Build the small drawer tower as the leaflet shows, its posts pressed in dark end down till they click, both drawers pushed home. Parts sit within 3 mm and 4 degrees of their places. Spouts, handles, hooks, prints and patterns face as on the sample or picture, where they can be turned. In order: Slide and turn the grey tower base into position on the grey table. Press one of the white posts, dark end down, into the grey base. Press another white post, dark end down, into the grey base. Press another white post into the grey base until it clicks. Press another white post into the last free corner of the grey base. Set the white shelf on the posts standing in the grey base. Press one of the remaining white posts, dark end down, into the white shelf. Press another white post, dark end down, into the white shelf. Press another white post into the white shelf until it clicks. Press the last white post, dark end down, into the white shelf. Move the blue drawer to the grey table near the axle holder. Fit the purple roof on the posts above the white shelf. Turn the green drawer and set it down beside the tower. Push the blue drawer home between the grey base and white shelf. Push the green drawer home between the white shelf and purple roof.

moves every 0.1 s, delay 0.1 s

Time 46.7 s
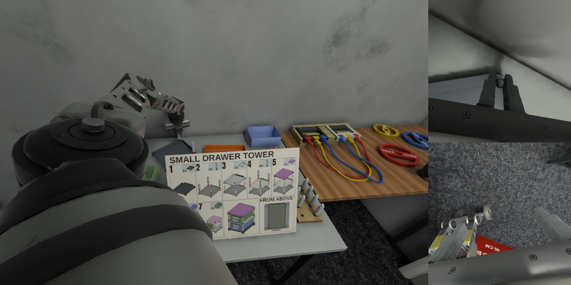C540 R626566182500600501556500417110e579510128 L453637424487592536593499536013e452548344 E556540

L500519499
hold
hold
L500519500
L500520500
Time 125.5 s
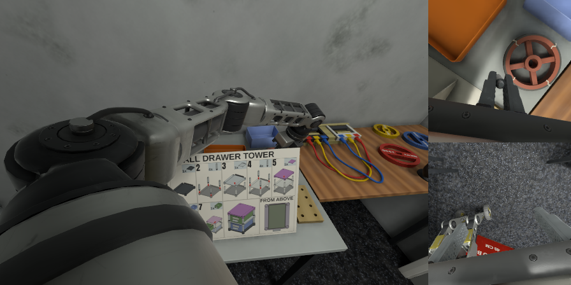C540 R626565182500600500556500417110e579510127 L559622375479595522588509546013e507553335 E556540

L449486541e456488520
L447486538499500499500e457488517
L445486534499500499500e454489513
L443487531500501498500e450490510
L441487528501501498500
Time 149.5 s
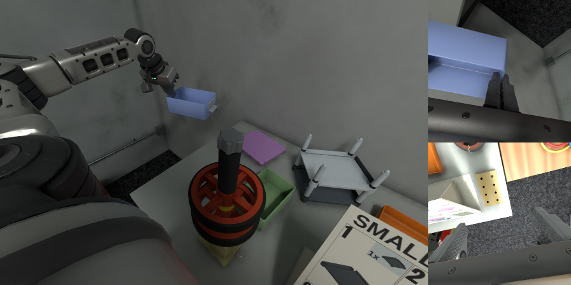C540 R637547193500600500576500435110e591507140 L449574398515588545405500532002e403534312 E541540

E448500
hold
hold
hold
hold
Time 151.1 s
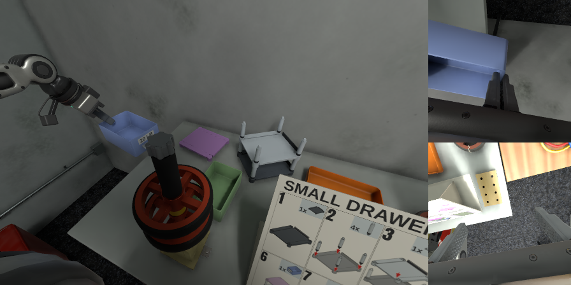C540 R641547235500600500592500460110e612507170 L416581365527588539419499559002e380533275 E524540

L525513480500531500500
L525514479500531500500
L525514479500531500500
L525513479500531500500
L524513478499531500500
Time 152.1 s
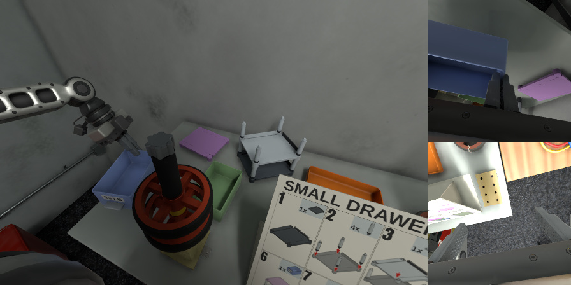C540 R641547235500600500592500460110e612507170 L442596342546588491521500598002e384535283 E524540

L521513479499531500500
L521513479499531500500
L520513480500530500500e513504520
L519512481500527500500e514503519
L516510484500524500500
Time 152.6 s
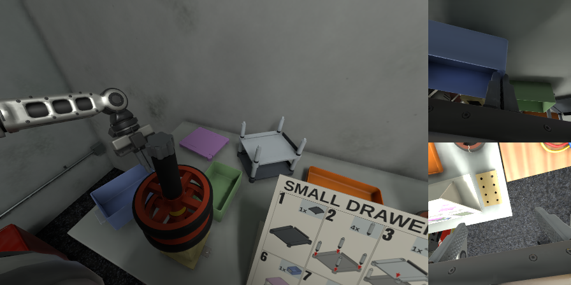C540 R641547235500600500592500460110e612507170 L453603331534588467570500571002e390539294 E524540

L511508488499517500500
L507505493499510500500
L503502497500505500500
hold
hold
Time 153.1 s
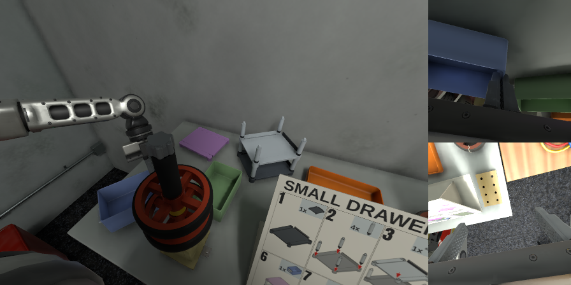C540 R641547235500600500592500460110e612507170 L458606327525588460585500553002e395540299 E524540

hold
L500506500
L500513499499500501500
L501514499
L501510500
L500505500
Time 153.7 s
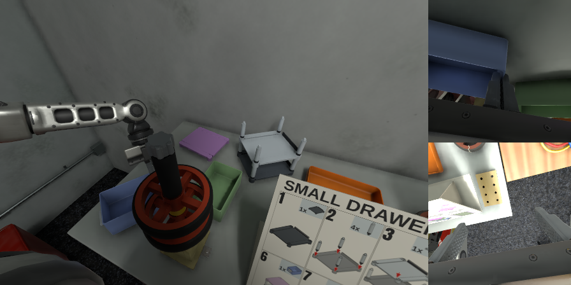C540 R641547235500600500592500460110e612507170 L458610327525588459585501553002e396541300 E524540

L499502500501500500528
L500500500
hold
hold
hold
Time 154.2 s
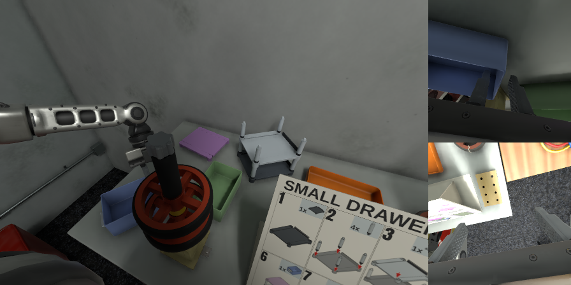C540 R641547235500600500592500460110e612507170 L458612327525588460585500553030e395542300 E524540

hold
L500493500501501501500
L499485501503502501500
L500477502505503502500
L502474504506504503506
L511483511507506503500
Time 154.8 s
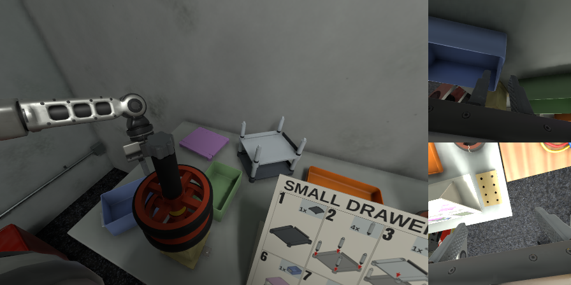C540 R641547235500600500592500460110e612507170 L458604327521591464587499550030e395540299 E524540

L522496520508506503500
L534506532510507504500e534502531
L544509541512509505500e545500536
L550510546514510506500
L551510546515510506500
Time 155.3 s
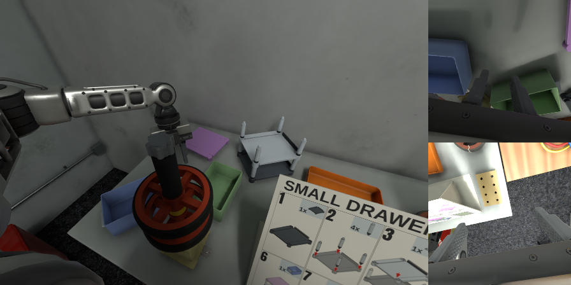C540 R641547235500600500592500460110e612507170 L474604343510597479593499537036e408540311 E524540

L547509542514509505500
L540508536512508504500
L528506526509506503500
L517504516505504502500
L507502508
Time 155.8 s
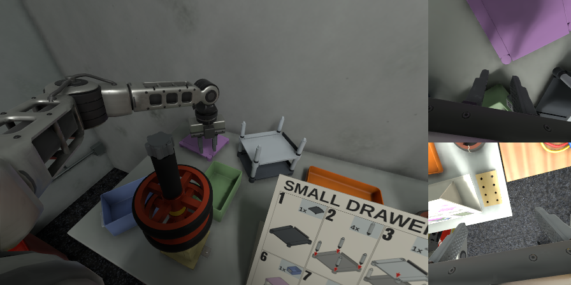C540 R641547235500600500592500460110e612507170 L494608361500600498597500523036e434542322 E524540

L502501503501500500500
hold
hold
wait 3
L499501499
hold
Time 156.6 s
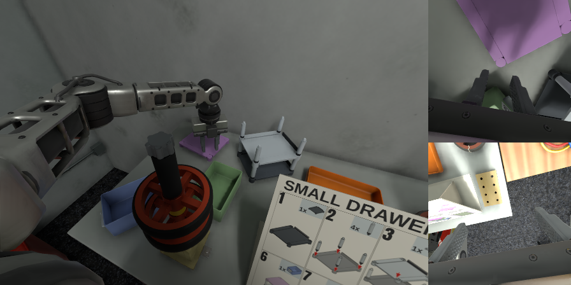C540 R641547235500600500592500460110e612507170 L496608362500600499597500522036e437542323 E524540

hold
hold
L501507500
L501516499
L501526498501501500500e502508499
L501530499e504509499
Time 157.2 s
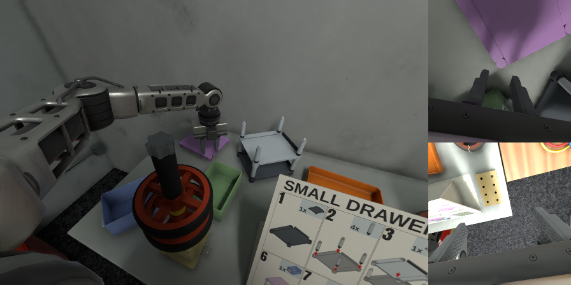C540 R641547235500600500592500460110e612507170 L496612362500600499597500522036e437544323 E524540

L501526499
L500517500
L500508500
hold
hold
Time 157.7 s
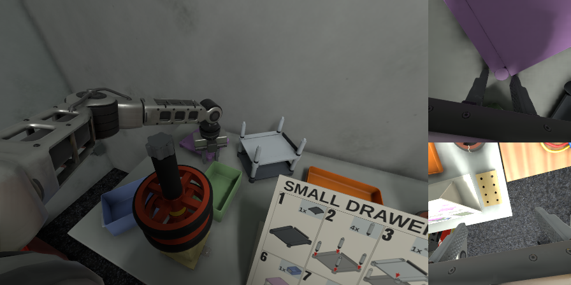C540 R641547235500600500592500460110e612507170 L496623362500600500598500522036e439548322 E524540

L500500500
L500500500500500500488
L500501500
L500502500
L499502502
L499501504
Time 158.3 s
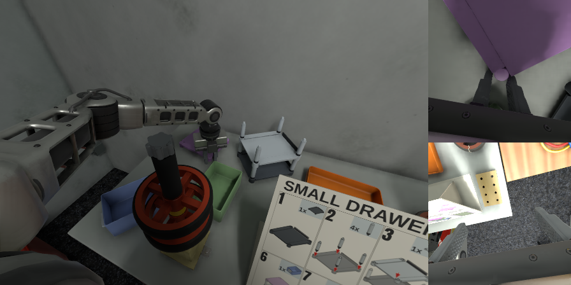C540 R641547235500600500592500460110e612507170 L496624362500600500598500522024e439548322 E524540

hold
hold
hold
L500500500500500499476
hold
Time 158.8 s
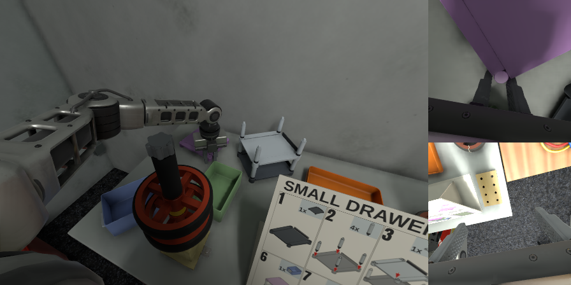C540 R641547235500600500592500460110e612507170 L496624363500600500598500522024e439549322 E524540

hold
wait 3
L498500500500498500500
L496500499500495500500
L492499498500490500500
L489499497500487500500
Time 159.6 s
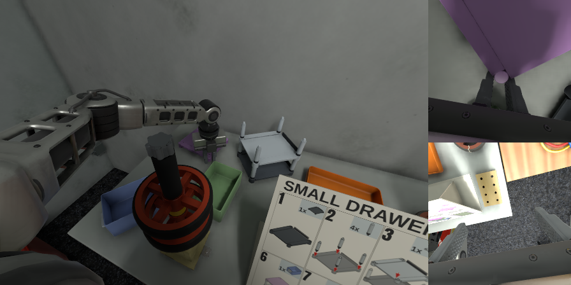C540 R641547235500600500592500460110e612507170 L495624362501600500597500525020e438549322 E524540

L485499496500483500500
L483499496501481500500
L482499497501480501500
L482499498500480501500
L480499499500480500500
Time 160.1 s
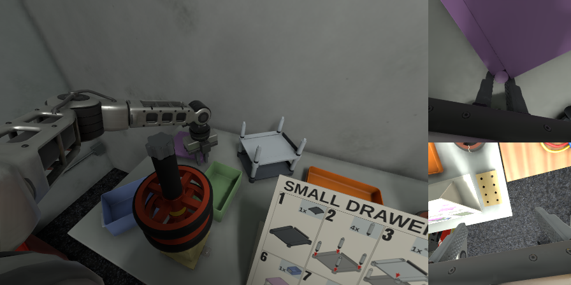C540 R641547235500600500592500460110e612507170 L487624360500600500584500554020e430548320 E524540

L479499501501480500500
L478500502501480500500e485495496
L478500502500480500500
L476499503500480501500
L475500503500481501500
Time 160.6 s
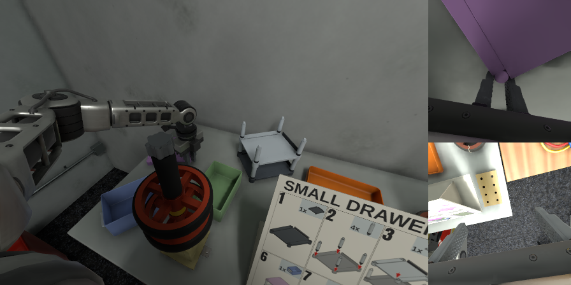C540 R641547235500600500592500460110e612507170 L476623361501600500559499581020e421547318 E524540

L476501504500483500500
L479500503500485500500
L486500503500489500500
L492500501500493501500
L496500501
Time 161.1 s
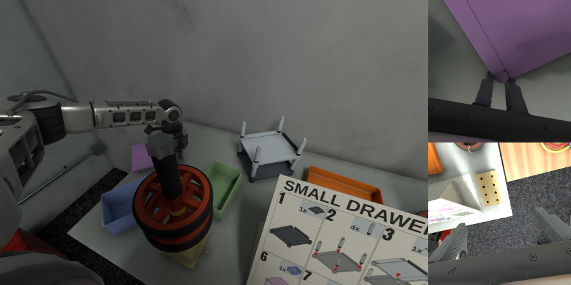C540 R641547235500600500592500460110e612507170 L465623362501600500532500595020e415546315 E524540

hold
L500500500500500500500
hold
L500500500500500500517
hold
